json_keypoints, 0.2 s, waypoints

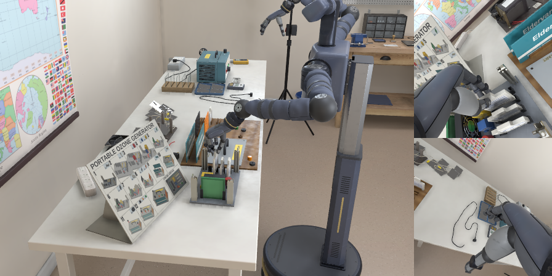R 361 -411 441, 0 0 -100, 100 0 0, 96, tips 15 -12 123, 21 106 124, 4 106 125, -13 107 122, -28 104 102. L 414 473 135, 2 0 -100, -99 -16 -2, 3, tips 15 -37 124, 24 -54 126, 6 -55 125, -10 -43 56, -22 -42 51. Base. Camera -45 1950 909, 29 -86 -42, -95 -32 0
{"right": {"points": [361.3, -410.7, 561.3, 303.3, -410.6, 441.3, 419.3, -410.6, 441.2], "thumb": [14.9, -12.0, 123.1], "index": [21.1, 105.6, 124.2], "middle": [3.9, 106.3, 125.3], "ring": [-12.6, 106.7, 121.6], "little": [-28.2, 104.4, 102.2]}, "left": {"points": [411.0, 472.8, 254.8, 402.5, 471.3, 134.5, 424.8, 474.9, 135.1], "thumb": [14.6, -37.0, 124.4], "index": [24.3, -54.0, 126.0], "middle": [5.7, -55.0, 125.5], "ring": [-10.1, -43.3, 55.8], "little": [-22.1, -42.0, 50.7]}, "base": [0.0, 0.0, 0.000]}

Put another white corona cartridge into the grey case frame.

{"right": {"points": [361.5, -410.8, 561.2, 303.5, -410.7, 441.2, 419.5, -410.7, 441.2]}, "left": {"points": [410.2, 472.5, 253.6, 404.0, 471.5, 133.4, 423.7, 474.9, 134.0], "thumb": [17.0, -56.7, 116.4], "index": [21.3, -42.5, 121.4], "middle": [5.2, -45.1, 120.5], "ring": [-10.2, -43.5, 55.7], "little": [-21.7, -42.0, 50.7]}}
